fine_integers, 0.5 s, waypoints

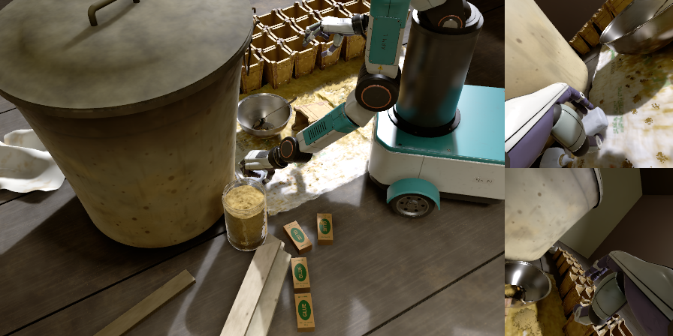R 337 -230 253, 57 5 -82, 82 6 57, 56, tips 15 12 122, 23 83 123, 7 83 123, -9 32 78, -18 32 70. L 460 139 20, 17 1 -98, -95 27 -16, 47, tips 15 -17 122, 23 -79 123, 7 -79 123, -8 -31 78, -18 -32 70. Camera 183 1193 1204, 18 -67 -72, -98 -22 -4
33739,-22997,25266,18073,19583,6205,5605,1483,1192,12196,2336,8321,12333,679,8273,12263,-860,3154,7838,-1833,3213,7039,46026,13897,2048,-18112,23809,-1398,4723,1497,-1653,12189,2349,-7859,12290,677,-7892,12286,-817,-3073,7776,-1848,-3193,7003

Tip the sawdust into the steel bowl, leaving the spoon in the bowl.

33745,-23001,25256,18073,19585,6200,5649,1506,1107,12168,2332,8316,12334,676,8282,12262,-854,3127,7759,-1809,3233,7055,45361,14281,4356,-18131,23817,-1456,4837,1555,-1562,12198,2348,-7865,12291,673,-7899,12282,-815,-3057,7732,-1821,-3204,7021
